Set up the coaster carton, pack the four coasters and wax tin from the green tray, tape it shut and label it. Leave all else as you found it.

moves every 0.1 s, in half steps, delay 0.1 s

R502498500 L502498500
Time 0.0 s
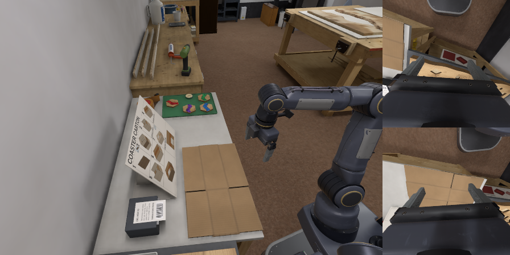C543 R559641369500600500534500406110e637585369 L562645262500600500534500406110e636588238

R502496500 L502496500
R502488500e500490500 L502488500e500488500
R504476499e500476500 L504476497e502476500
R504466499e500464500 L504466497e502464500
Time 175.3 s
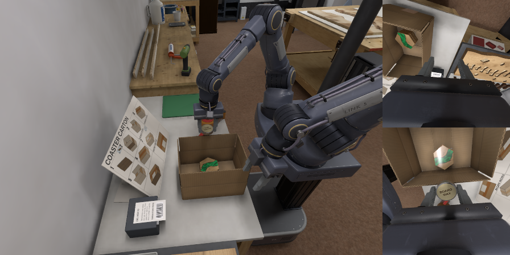C543 R514639390500600501400500493052e566546440 L544632331475597494524500403060e626535338

R513500439
R507500470
R503498493
hold
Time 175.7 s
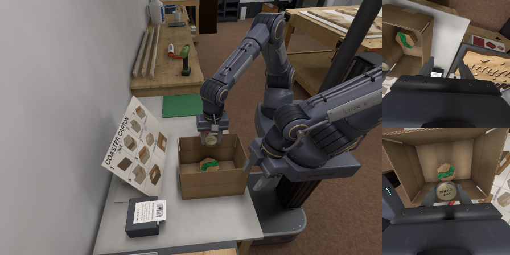C543 R516639378500600501400500493052e566550430 L544633331475597494524500403060e626535338

hold
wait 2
R501500504
R501500506
hold
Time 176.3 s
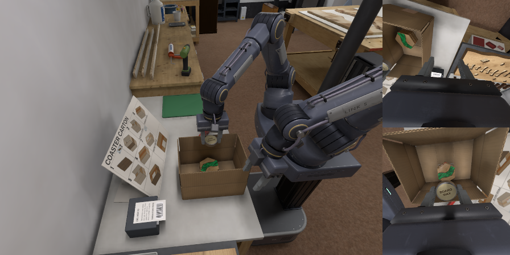C543 R516639378500600500400500492052e566550430 L544633331475597494524500403060e626535338

hold
hold
R502518502
R502544502e483512495
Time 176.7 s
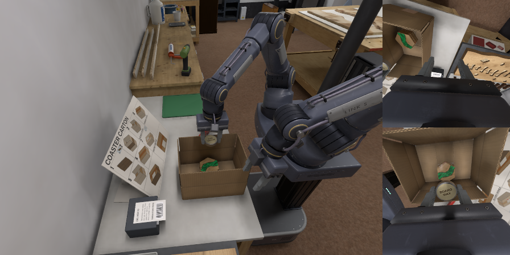C543 R516640378500600500400500492052e566550430 L544633331475597494524500403060e626535338

R502578502e475524486
R500602502498500500500
R502616502
R502608502
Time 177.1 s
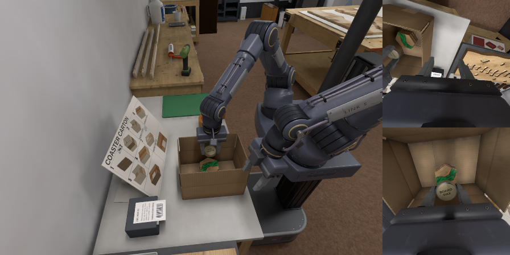C543 R516659378500600500400500492052e561555427 L544633331475597494524500403060e626535338

R503586504
R503558504
R500534502
R500518502500500500514
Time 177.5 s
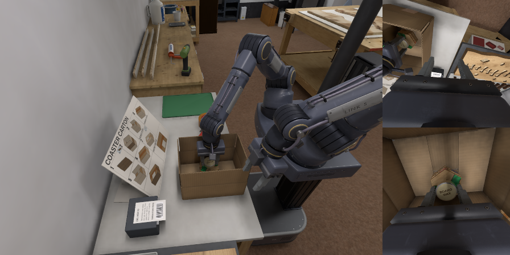C543 R516676378500600500400500492052e556564421 L544633331475597494524500403060e626535338

R502508502500500500513
hold
R502498502
hold
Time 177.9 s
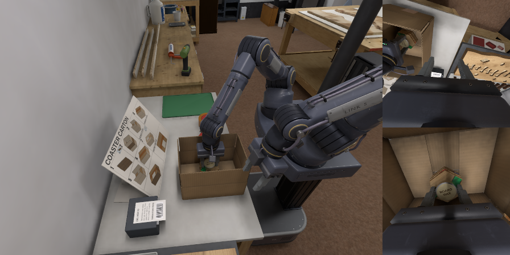C543 R516678378500600500400500492060e555566420 L544633331475597494524500403060e626535338

hold
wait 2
R500482502
R500462502
R502434502
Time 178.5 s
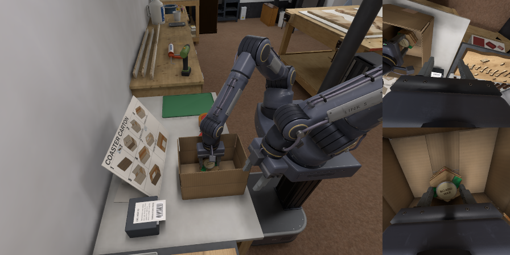C543 R516677378500600500400500492065e556565420 L544633331475597494524500403060e626535338

R503412504
R503400504
R502392502
R502396502
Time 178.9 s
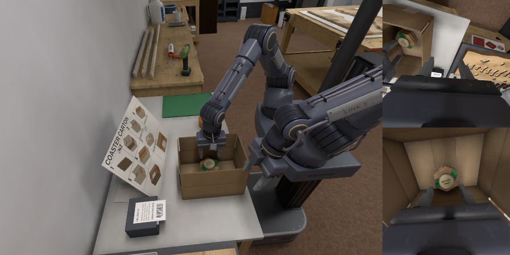C543 R516659378500600500400500492065e561556426 L544633331475597494524500403060e626535338

R502406502e518472529
R501426504
R501456504
R502478502
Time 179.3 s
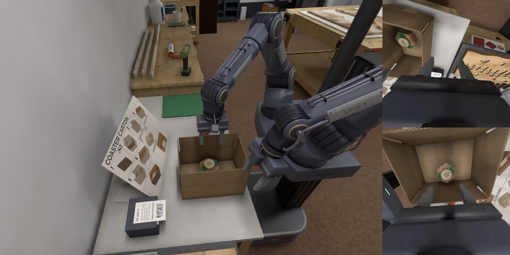C543 R516639378500600500400500492065e565550432 L544632331475597494524500403060e626535338

R502492502
hold
hold
hold
B500500501
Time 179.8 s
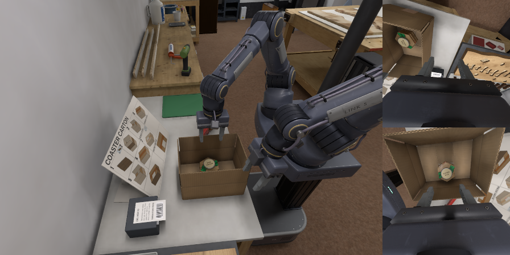C543 R516636378500600500400500492065e566549432 L544633331475597494524500403060e626535338

B499500510
B497500527
B495500545
B494501556
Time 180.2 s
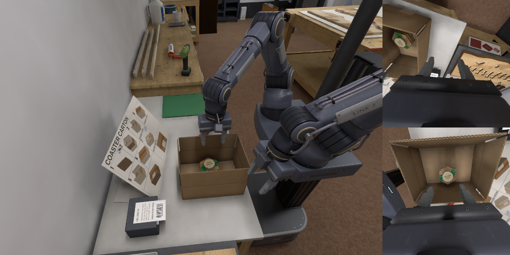C543 R519637372500600500401500487065e566549430 L549633327475597492529500404060e629535338

B493501559
B494501556
B495500545
B497500528
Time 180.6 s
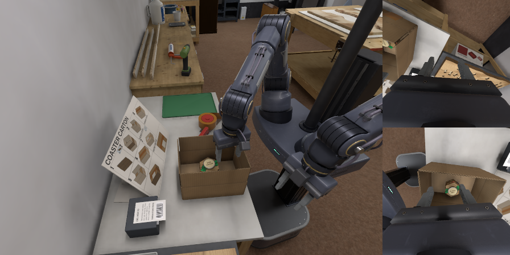C543 R531636354500600500405500470065e567549419 L569632314477597488545500411060e645535339

B499500512
hold
hold
hold
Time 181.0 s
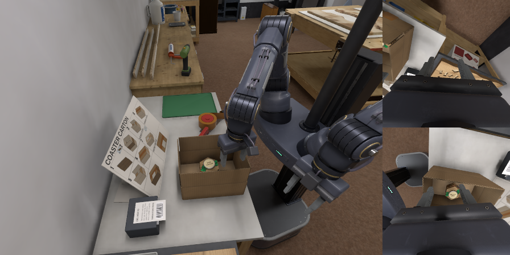C543 R533637351500600500406500467065e567549416 L572633313477597488548500412060e649535340

hold
R483498507 L498498523
R458500514500496500500 L490500547500502500500
R427500524500476500500 L482502577498508502500
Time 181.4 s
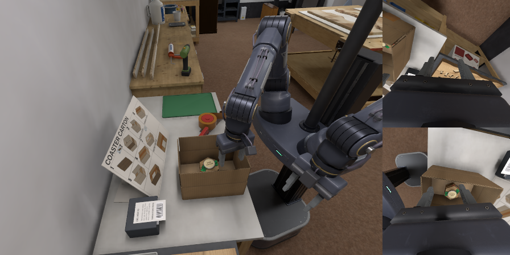C543 R531636352500600500406500467065e567549416 L572633316477597488548500412060e650535340

R408500530500454500500 L479504602497514507500
R400500531500438500500 L478506610498520509500
R400500531500428500495 L478508612498524509500
R402500529498424500500 L476510608498524511500
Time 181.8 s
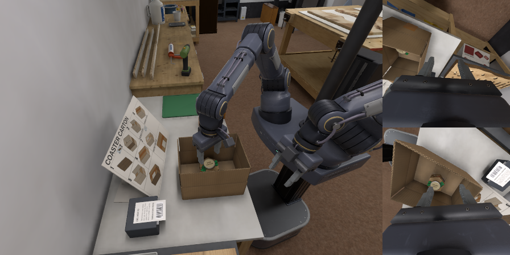C543 R510637358500600500425501434065e556555418 L567634337471595489537500407060e650536339

R402502529498424500500 L476510608500526510500
R400502531500422502505 L476510610500526510500
R404504528500424502500 L478512608498524509500
R419518525500432500500 L475526596498522509500
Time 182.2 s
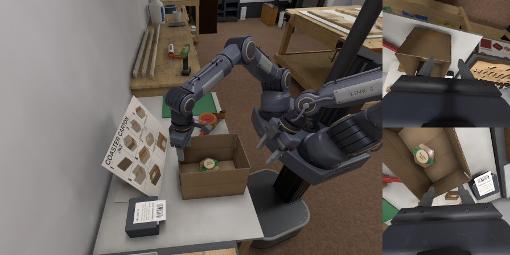C543 R488637364500600500473500404060e543565420 L561636360462592493519500402060e641536333

R437538524500442500500 L472544581500518508500
R474556515498466502500 L474560546501510504500
R509564506 L477566517
R533546504500498502500 L474548501500502500500
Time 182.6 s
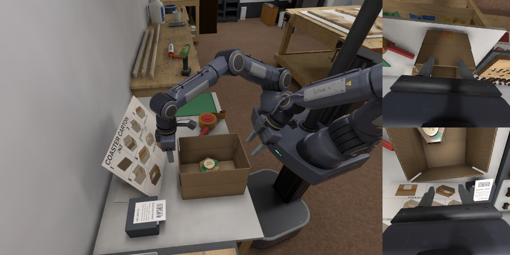C543 R478647368500600500508500400060e535576420 L555647374458591496508500400060e616539330

R540518505 L467522496
R543504504 L460510495500500498500e463520487
R543508504498500502500 L458510496501500496500
R542516504 L461516497
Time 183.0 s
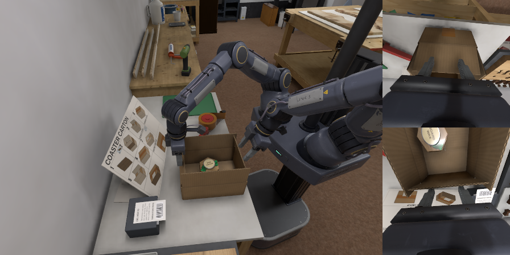C543 R486652368499600500508500400060e537570423 L547653374460592497508500400060e603544329

R540522505500502502500 L465524496500500498500
R535530504 L471532497499500496500
R531536502500500500500 L477538498501500496500
R525542501500500502500 L481542497501500496500
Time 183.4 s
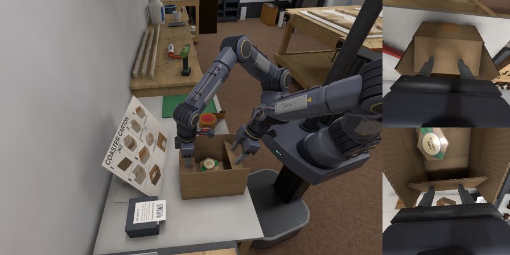C543 R493657369497600500508500400060e540566424 L540658373462592497508500400060e595548328

R519546503 L487544498501500494500
R511552502499502504500 L494546499502500489500
R502554502499502506500 L502548500503500485500
R492556501500500508500 L513554502502500477500
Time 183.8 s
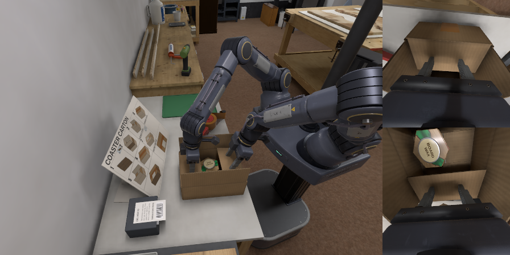C543 R496667369494600499508500400060e540567423 L537667373467594497507500400060e586554328

R482552501500500508500 L525554501503500473500
R469548500500500508500 L535550502503500473500
R464540501500500508500 L541540502501500475500
R469528500 L539526503501500482500
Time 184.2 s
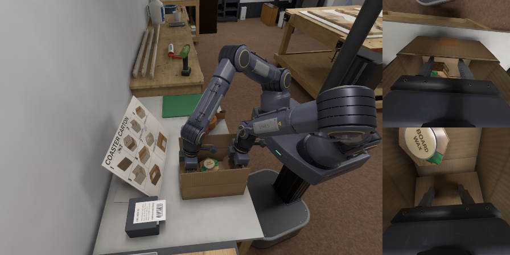C543 R492677369489599499508500400060e539572419 L541677373485599499508501400060e578562327

R476514501501502504500 L531514502500500490500e491514494
R486502501e490514502 L518506501e495508495
R494498501e493506503 Le498504498
R505490503 L500494500498500502500
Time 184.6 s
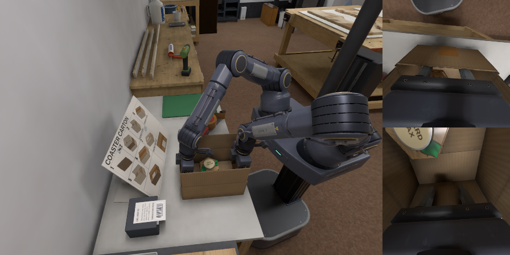C543 R488680368487599499508500400060e536576418 L545680373490599500508501400060e576565325

R517480503500500498500 L487482498498500509500
R531458504501500494500 L473458497497500519500
R535436504500502492495 L467436498497502525495
R527416505500502492500 L477416498497502527500e559448501
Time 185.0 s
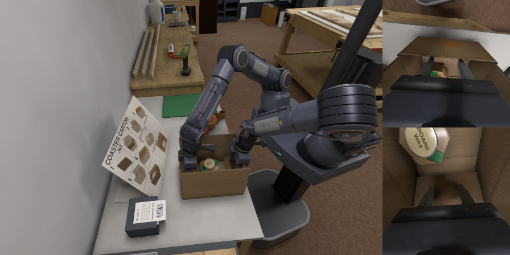C543 R493674369490600499508500400060e538572420 L540674373480598498508500400060e579562327

R516404507500500492480 L489404496499500525480e575446496
R506392511 L496394489499500516500e586448490
R503388518500500498480 L499388482501500506484e588458481
R513394536491500498500 L489396465509500494500
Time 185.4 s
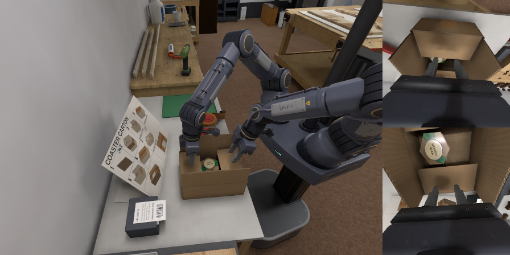C543 R496652371495600499508500400033e542562427 L538652371465594498508500400033e595550326

R526418554481500495489 L476420448520504486489
R542452573472500493500 L458454431531506480500
R553484586464498493493 L446484417540506474492
R557500589460498491500 L443502413543506471500e460592416
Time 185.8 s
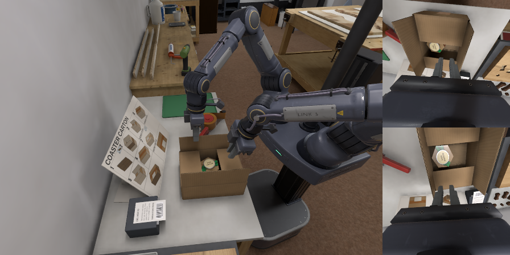C543 R503638384498598483508483402009e549549445 L531637358477596515506517402008e608549316

R557500585462500491494 L445504415542508474495e449600426
R545498567470500493500 L459504432533506480500e454582452
R531500545481500495500 L475502456520504486500e465556474
R517500523489500498500 L488502478509502492500e480530490
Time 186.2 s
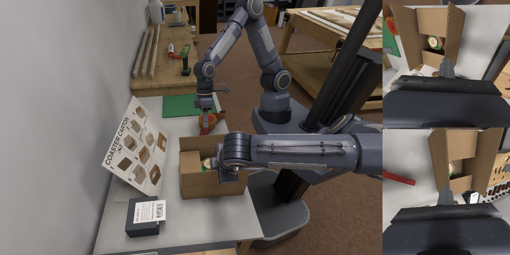C543 R513638399502591459507459409000e558543470 L520638342495591541506542409000e600567302

hold
R502500502
hold
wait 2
R502500500
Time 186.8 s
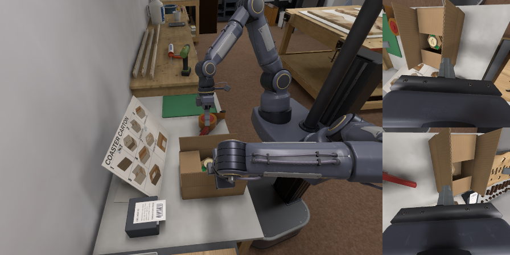C543 R514638401503590456507456411000e560543473 L519638341497590543507543410000e597571301

R504500499
hold
hold
hold
R504512499 L503512506
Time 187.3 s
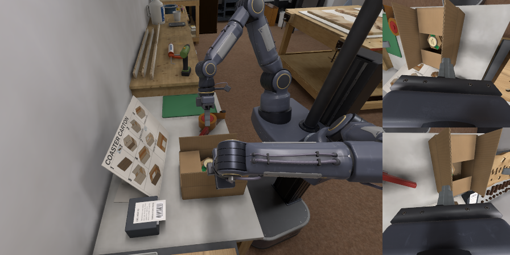C543 R514638401503590456507456410000e560543473 L519638341497590543507543410000e597571301

R505528495 L504528509
R506550491 L505550515502498502500
R509560484500500498500 L504562522
R511546470498500498500 L503548536504500501500
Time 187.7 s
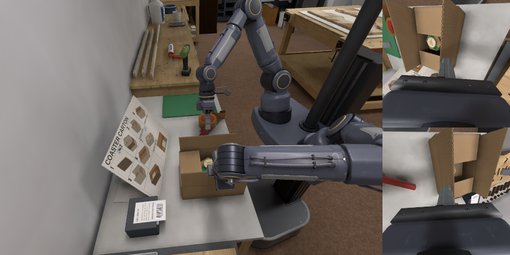C543 R515644400503590456507456410000e556545472 L520644342496590544507544411000e596573300

R508524456494500499500 L499524551506500501500
R508516448490500500500 L498516555510500500500
R506518448488500500500 L499518557512500500500
R507528450487500498500 L499528557513502502500
